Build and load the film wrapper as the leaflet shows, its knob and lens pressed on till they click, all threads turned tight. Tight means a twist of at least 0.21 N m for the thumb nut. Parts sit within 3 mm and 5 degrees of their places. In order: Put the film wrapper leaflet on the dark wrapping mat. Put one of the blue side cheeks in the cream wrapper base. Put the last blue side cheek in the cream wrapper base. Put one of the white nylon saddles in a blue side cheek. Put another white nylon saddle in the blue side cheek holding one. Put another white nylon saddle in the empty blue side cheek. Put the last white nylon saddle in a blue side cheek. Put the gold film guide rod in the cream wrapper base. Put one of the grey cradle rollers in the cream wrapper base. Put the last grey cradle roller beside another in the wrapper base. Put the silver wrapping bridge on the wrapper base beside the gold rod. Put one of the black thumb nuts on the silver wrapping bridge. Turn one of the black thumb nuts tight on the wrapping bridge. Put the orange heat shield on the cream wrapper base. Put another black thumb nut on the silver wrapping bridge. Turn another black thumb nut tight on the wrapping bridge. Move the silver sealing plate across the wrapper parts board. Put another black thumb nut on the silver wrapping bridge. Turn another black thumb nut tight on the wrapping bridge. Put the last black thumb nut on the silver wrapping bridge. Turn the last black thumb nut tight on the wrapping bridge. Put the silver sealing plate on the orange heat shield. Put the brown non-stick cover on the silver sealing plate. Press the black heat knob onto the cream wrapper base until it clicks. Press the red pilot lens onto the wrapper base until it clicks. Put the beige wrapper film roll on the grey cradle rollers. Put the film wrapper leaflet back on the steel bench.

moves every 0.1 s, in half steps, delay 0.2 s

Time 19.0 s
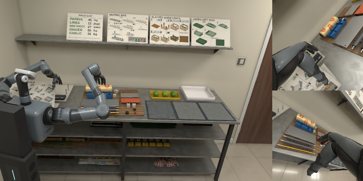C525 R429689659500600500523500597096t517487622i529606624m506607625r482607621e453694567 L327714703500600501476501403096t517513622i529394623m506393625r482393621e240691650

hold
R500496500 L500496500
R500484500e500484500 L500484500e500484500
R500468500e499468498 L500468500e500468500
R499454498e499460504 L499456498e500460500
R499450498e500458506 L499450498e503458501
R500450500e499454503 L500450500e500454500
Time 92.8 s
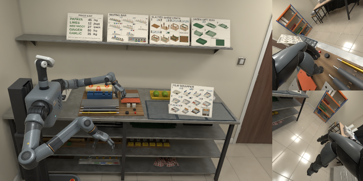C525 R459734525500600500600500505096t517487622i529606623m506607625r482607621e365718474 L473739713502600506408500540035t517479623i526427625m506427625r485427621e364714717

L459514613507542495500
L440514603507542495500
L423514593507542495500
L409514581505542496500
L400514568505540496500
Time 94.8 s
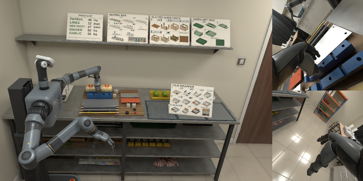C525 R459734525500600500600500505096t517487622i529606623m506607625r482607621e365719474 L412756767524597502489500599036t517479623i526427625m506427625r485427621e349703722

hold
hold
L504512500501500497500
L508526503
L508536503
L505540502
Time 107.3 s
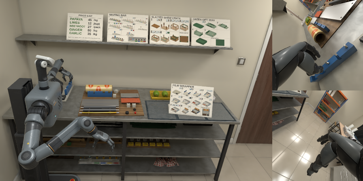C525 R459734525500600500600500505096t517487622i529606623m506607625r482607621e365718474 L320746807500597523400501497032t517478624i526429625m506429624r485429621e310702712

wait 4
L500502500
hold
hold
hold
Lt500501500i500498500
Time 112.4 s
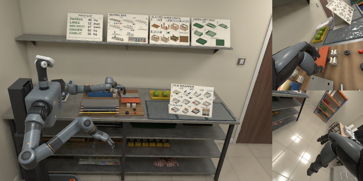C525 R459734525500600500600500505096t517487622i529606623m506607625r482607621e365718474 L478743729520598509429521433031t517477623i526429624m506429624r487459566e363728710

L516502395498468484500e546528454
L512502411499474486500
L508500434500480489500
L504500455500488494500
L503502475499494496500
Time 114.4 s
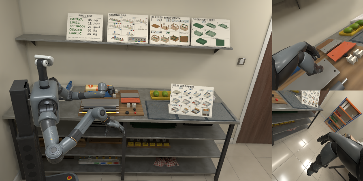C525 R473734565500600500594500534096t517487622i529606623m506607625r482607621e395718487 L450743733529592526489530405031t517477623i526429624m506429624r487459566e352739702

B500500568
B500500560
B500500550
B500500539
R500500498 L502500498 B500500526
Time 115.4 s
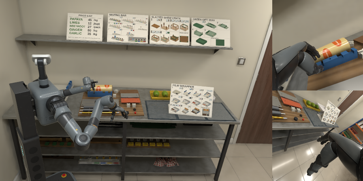C525 R476734610500600500579500562096t517487622i529606623m506607625r482607621e428718515 L401742763519592534520530407031t517477623i526429624m506429624r487459566e314739702

hold
L505500512
L514500526
L525500543
L532502555500502500500
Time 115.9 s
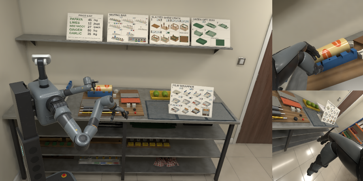C525 R475734610500600500579500561096t517487622i529606623m506607625r482607621e428718514 L402742765519592534520530407031t517477623i526429624m506429624r487459566e315739702

L536508564
L536518566
L524536545
L511548521500502498500e504500499
L502542507
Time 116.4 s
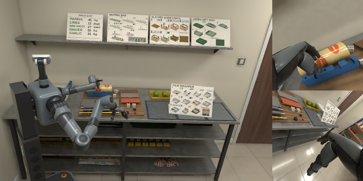C525 R476734610500600500579500561096t517487622i529606623m506607625r482607621e428718514 L411745780519593533519530406031t517477623i526429624m506429624r487459566e325734706

L498528500
L499514498
hold
hold
L500500500
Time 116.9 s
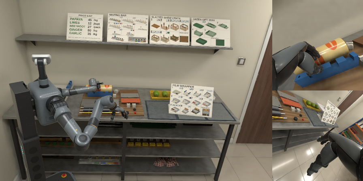C525 R476734610500600500579500561096t517487622i529606623m506607625r482607621e428718514 L411753782520592533518530406031t517477623i526429624m506429624r487459566e325735705

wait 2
L502514499
L504528499
L504538499502500500500
L504538499
L500534498
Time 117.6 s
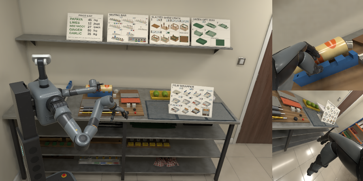C525 R476734610500600500579500561096t517487622i529606623m506607625r482607621e428718514 L412756782520592533518530406031t517477623i526429624m506429624r487459566e325735704

L500524500
L500514500
L500504500
hold
hold
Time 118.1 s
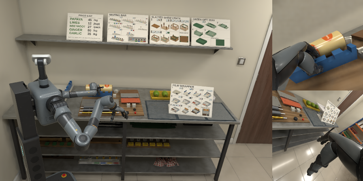C525 R476734610500600500579500561096t517487622i529606623m506607625r482607621e428718514 L412764781519592534518531407031t517477623i526429624m506430624r487459566e326737702

hold
hold
Lt500495500i500504500m500505500
hold
Li500504500
Lt500501500i500504500m500505500
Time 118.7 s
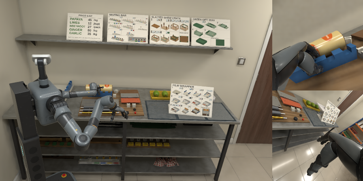C525 R476734610500600500579500561096t517487622i529606623m506607625r482607621e428718514 L412764781520592534518531407029t517476623i526430624m506430624r487459566e325737702

Li500504500m500500499
Lt500494499i500502500m500502499
Lt501480495i500506498m500507497r500500498
Lt503469489i499512496m500513495r500500497
Lt504468487i499515495m500515494
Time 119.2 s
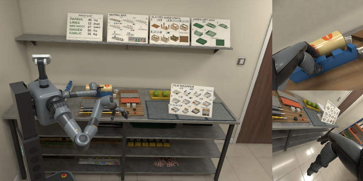C525 R476734610500600500579500561096t517487622i529606623m506607625r482607621e428718514 L412764781520592534518531407024t517475624i525435625m506434624r487459566e325737702

Lt504468487i499516494m500517493r500500497
Lr500500497
hold
Lr500500497
hold
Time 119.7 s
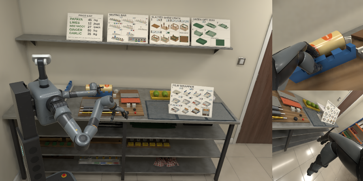C525 R476734610500600500579500561096t517487622i529606623m506607625r482607621e428718514 L412764781520592534518530406019t517471623i525435624m506435624r487459562e325737702

hold
L498500501i499515495m500515494r500499498
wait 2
Lr500499498
hold
L500496500
L500482500
L500460500
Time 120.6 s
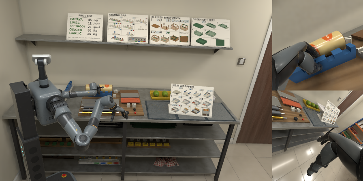C525 R476734610500600500579500561096t517487622i529606623m506607625r482607621e428718514 L412764781520592534518530406019t517471623i525435624m506435624r487458557e325737702

L500430500e498482518
L496406499
L484390500500496500500
L462390503500490500500
L424420507500482500500
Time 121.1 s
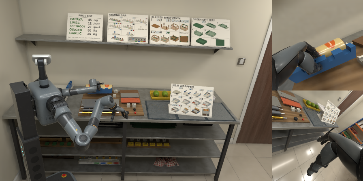C525 R476734610500600500579500561096t517487622i529606623m506607625r482607621e428718514 L412751782520592534518531407019t516471623i525436624m506436624r486458556e325734705

L391456509500474502500e447498506
L374482511500470502500e436504499
L369494514500468500500e434508492
L370500512500468500500e435510489
L372498512500468502500e439506487
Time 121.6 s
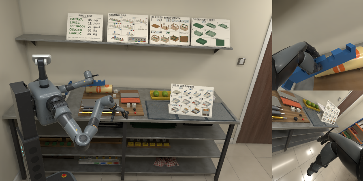C525 R476734610500600500579500561096t517487622i529606623m506607625r482607621e428718514 L390733784513592537535530411019t516471623i525436624m506436624r486458556e316732708

L372498512500466502500e444504486
L372498512500466500500e444502485
L370500512500466502500e446502483
L370498512500468502500e448500484
L372498512500468502500t505468486e451498482
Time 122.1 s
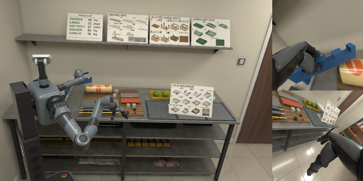C525 R476734610500600500579500561096t517487622i529606623m506607625r482607621e428718514 L355734788503592539559530425019t516471623i525436624m506436624r486458556e299734704

L370498512500466502500e455496483
L370498512501466502500e459496484
L372498512502468500500e462494485
L372498512500468500500e466492488
L372498512500468502500e471490491
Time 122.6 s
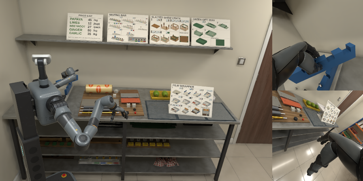C525 R476734610500600500579500561096t517487622i529606623m506607625r482607621e428718514 L319734792491592537579530446019t517471623i525436624m506436624r486458556e286733700

L372498512500468502500e475488494
L371496514501466502500e478484499
L374496513502468500500e481480504
L374496513500468500500e482476506
L372496512500468502500
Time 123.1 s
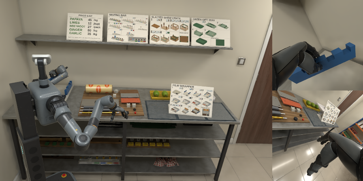C525 R476734610500600500579500561096t517487622i529606623m506607625r482607621e428718514 L284734796480592532591530472019t517471623i525436624m506436624r486458556e279730698

L374498513501468502500
L375496513501468502500
L380498512501470502500
L401508511502476500500
L426520507502482500500
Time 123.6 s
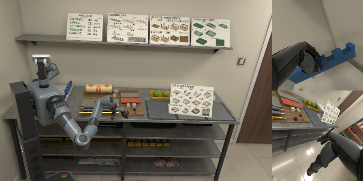C525 R475734610500600500579500561096t517487622i529606623m506607625r482607621e428718514 L249734800471593525596529500019t517471623i525436624m506436624r486458556e276723702

L460526503501490502500
L487524501
L500514500
hold
hold
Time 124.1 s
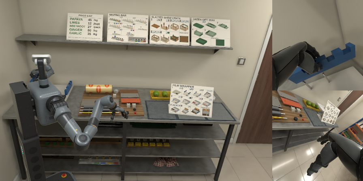C525 R475734610500600500579500561096t517487622i529606623m506607625r482607621e428718514 L232740802468592521595530513019t517471623i525436624m506436624r486458556e278718706

hold
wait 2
L502498499
L503496497
hold
hold
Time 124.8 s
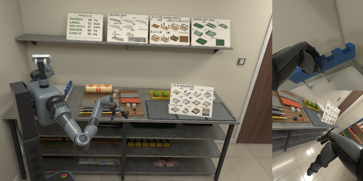C525 R475734610500600500579500561096t517487622i529606623m506607625r482607621e428718514 L232741802468592521594530513019t517471623i525436624m506436624r486458556e278719706

hold
L502500500499500498500
L502502500499502494500
L502502499500502492500
L500502498499502494500
L502502500499504494500
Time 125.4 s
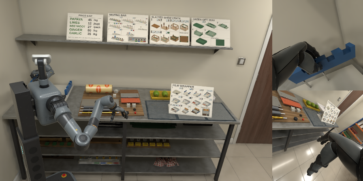C525 R476734610500600500579500561096t517487622i529606623m506607625r482607621e428718514 L233741802471593521595527512019t517471623i525436624m506436624r486458556e278719706

L502502500
L500500498500500498500
L500496498500500498500
hold
hold
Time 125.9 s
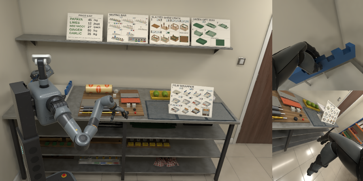C525 R475734610500600500579500561096t517487622i529606623m506607625r482607621e428718514 L233743802475595521597523511018t517471623i525436624m506436624r486458556e278719705

hold
L500506500
L498514501
L498520500500500498500
L500520500
L500518498
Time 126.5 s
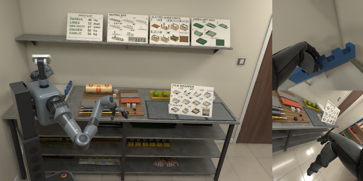C525 R475734610500600500579500561096t517487622i529606623m506607625r482607621e428718514 L233744802475595521597523510019t517471623i525436624m506436624r486458556e278719705

L502512499
L500506498
hold
hold
hold
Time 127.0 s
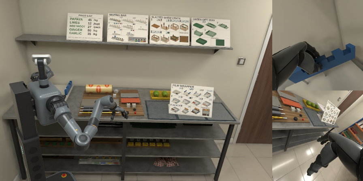C525 R475734610500600500579500561096t517487622i529606623m506607625r482607621e428718514 L233749802476595521597522510018t517471623i525436624m506436624r486458556e279720705

L500498498500498500500
hold
L500498498502498500500
hold
L500498498502502500500
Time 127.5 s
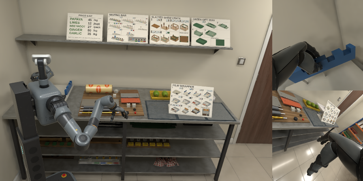C525 R476734610500600500579500561096t517487622i529606623m506607625r482607621e428718514 L233749803476595521597522511018t517471623i525436624m506436624r486458556e279720705

Le488500491
L501498496502502500500
L501498496502502499500
L501498496500502498500
hold
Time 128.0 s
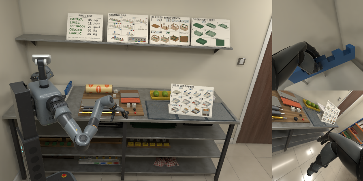C525 R475734610500600500579500561096t517487622i529606623m506607625r482607621e428718514 L233749802476594523597522510018t517471623i525436624m506436624r486458556e278721704

L500498498502500500500
L500498498502498500500
hold
L500498498500498500500
hold
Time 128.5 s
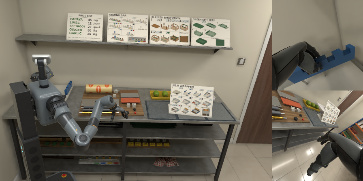C525 R476734610500600500579500561096t517487622i529606623m506607625r482607621e428718514 L233749802476594523597522510018t517471623i525436624m506436624r486458556e277721704

hold
L501498496502502500500
hold
L501498496502502499500
L501498496502502499500
